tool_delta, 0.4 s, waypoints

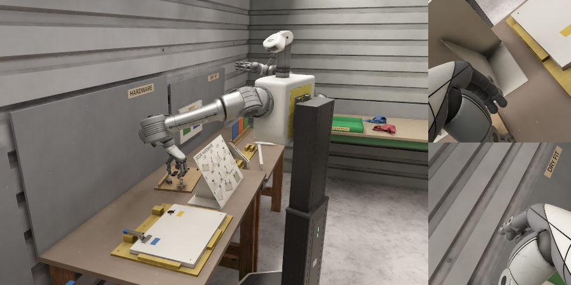R 161 189 2133, -97 -11 -22, -23 4 97, 104, tips 9 -10 133, 25 112 135, 7 113 135, -11 113 131. L -202 685 1593, -18 98 9, -93 -20 30, 38, tips 14 -24 134, 25 -78 135, 6 -78 135, -11 -43 71. Base. Camera 809, 0 31 95, 100 0 0

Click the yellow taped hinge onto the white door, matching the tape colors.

R500500500500500500500 L396502537522514455499t500500500i500500500m500501500r500500500 B500500500
